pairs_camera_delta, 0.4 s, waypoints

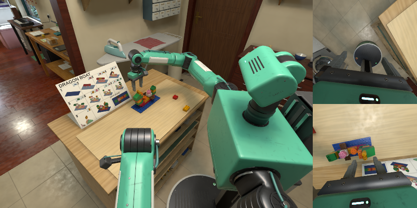R -123 -110 1065, -2 76 65, -63 49 -60, 52. L -49 253 533, -2 76 65, 0 -65 76, 110. Base. Camera 792, 3 -76 -65

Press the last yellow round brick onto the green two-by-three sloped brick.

R: position x=+7 y=-58 z=-45 rotation rx=-0.1 ry=+0.0 rz=+0.0 grip=+28 | L: position x=+0 y=+0 z=+0 rotation rx=+0.1 ry=+0.0 rz=+0.0 | base forward=+0 left=+0 turn_left=+0.0
